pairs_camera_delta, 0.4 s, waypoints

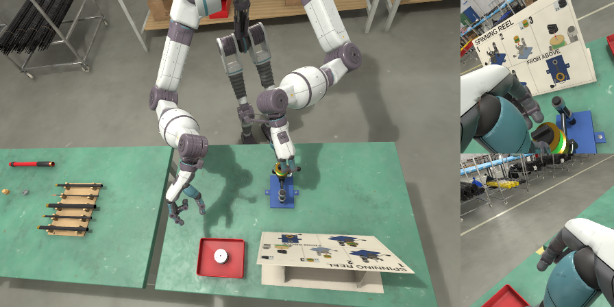R -141 222 941, 39 87 32, -90 43 -8, 39, tips 22 17 153, 22 99 155, 9 55 92. L 202 39 1016, 18 55 81, -33 -75 58, 30, tips 21 -32 153, 30 -83 155, 6 -83 154. Base. Camera 1098, -16 -49 -86

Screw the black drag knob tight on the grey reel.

R: position x=+1 y=+0 z=+0 rotation rx=+0.0 ry=-0.1 rz=+0.0 thumb thumb_x=+0 thumb_y=+0 thumb_z=+0 index index_x=+0 index_y=+0 index_z=+0 middle middle_x=+0 middle_y=+0 middle_z=+0 | L: position x=+1 y=+1 z=+0 rotation rx=+0.3 ry=+0.2 rz=-0.1 grip=-10 thumb thumb_x=+0 thumb_y=-6 thumb_z=+0 index index_x=+0 index_y=+5 index_z=+0 middle middle_x=+0 middle_y=+5 middle_z=+0 | base forward=+0 left=+0 turn_left=+0.0
